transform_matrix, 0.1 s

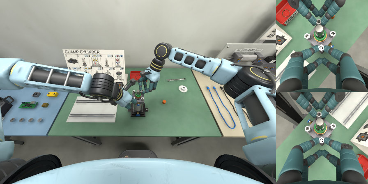R 449 -37 191, -28 34 -90, 76 65 1, 7, tips 18 -12 130, 19 11 130, -19 5 128, -19 -5 128. L 375 37 190, 28 -34 -90, -77 -64 0, 7, tips 19 10 129, 19 -13 131, -19 -5 128, -19 6 128. Base. Head 0 54. Camera 126 1 620, 58 0 -81, 0 -100 0
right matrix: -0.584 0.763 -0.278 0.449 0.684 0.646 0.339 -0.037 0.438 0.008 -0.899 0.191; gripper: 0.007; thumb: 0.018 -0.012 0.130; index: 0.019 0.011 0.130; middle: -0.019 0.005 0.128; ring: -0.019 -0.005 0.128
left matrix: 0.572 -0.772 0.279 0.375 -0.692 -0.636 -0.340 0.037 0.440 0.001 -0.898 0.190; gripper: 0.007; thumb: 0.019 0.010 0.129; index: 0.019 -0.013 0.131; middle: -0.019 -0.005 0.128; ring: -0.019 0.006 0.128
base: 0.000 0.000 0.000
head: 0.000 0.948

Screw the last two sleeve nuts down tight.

right matrix: -0.192 0.977 -0.091 0.441 0.869 0.213 0.446 -0.042 0.456 0.007 -0.890 0.191; gripper: 0.000; thumb: 0.018 -0.004 0.127; index: 0.019 0.000 0.125; middle: -0.019 -0.004 0.124; ring: -0.019 0.004 0.124
left matrix: 0.186 -0.978 0.094 0.384 -0.870 -0.208 -0.448 0.041 0.457 0.002 -0.889 0.190; gripper: 0.000; thumb: 0.019 0.003 0.127; index: 0.019 0.000 0.126; middle: -0.019 0.004 0.124; ring: -0.019 -0.003 0.124
